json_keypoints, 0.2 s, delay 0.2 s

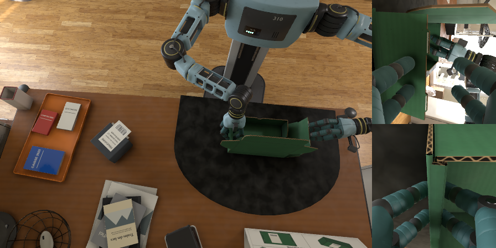R 535 -33 41, 31 5 -95, -16 99 0, 3, tips 19 -9 130, 19 10 130, -19 10 130, -19 -9 130. L 487 253 143, 26 -92 -30, 8 -29 95, 41, tips 18 29 131, 19 -29 131, -19 -31 131, -19 29 131. Base. Camera 859 -129 980, -33 -10 -94, -24 97 -2
{"right": {"points": [497.1, -38.7, 155.0, 536.5, -43.8, 41.2, 532.9, -21.4, 41.2], "thumb": [18.7, -8.6, 129.6], "index": [18.6, 10.2, 129.5], "middle": [-18.6, 9.7, 130.1], "ring": [-18.6, -9.2, 130.3]}, "left": {"points": [456.4, 363.5, 178.9, 489.9, 244.5, 171.9, 485.1, 262.2, 113.8], "thumb": [18.4, 28.6, 131.2], "index": [18.6, -28.6, 131.0], "middle": [-18.6, -31.3, 131.5], "ring": [-18.6, 29.2, 131.4]}, "base": [0.0, 0.0, 0.000]}

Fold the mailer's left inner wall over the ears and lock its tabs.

{"right": {"points": [497.7, -38.6, 147.7, 536.3, -42.4, 33.7, 533.1, -22.7, 33.7], "thumb": [18.8, 11.4, 118.4], "index": [18.6, -19.5, 110.7], "middle": [-18.6, -21.7, 109.5], "ring": [-18.6, 20.9, 109.8]}, "left": {"points": [455.9, 414.1, 183.8, 482.1, 295.6, 159.1, 476.1, 321.6, 104.0], "thumb": [18.3, 29.3, 130.9], "index": [18.6, -28.9, 131.0], "middle": [-18.6, -29.7, 131.5], "ring": [-18.6, 29.7, 131.3]}, "base": [-0.1, 0.1, 0.001]}
